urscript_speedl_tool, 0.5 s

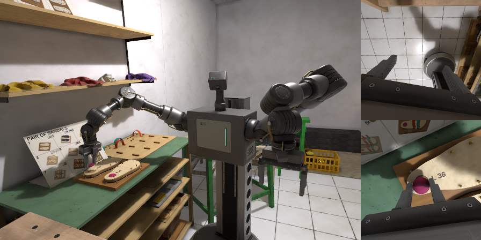R -523 483 1159, -17 98 11, 55 1 83, 38. L 302 376 651, 0 100 0, -78 0 63, 110. Base. Camera 568, -1 22 98, 100 5 0

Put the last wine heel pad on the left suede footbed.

speedl(in_tool([-0.009, -0.001, 0.020, 0.00, 0.00, 0.00]), a=5) # right
rq_move(255) # right
speedl(in_tool([0.000, 0.000, 0.000, 0.00, 0.00, 0.00]), a=5) # left
rq_move(0) # left
set_base([0.000, 0.000, -0.002])
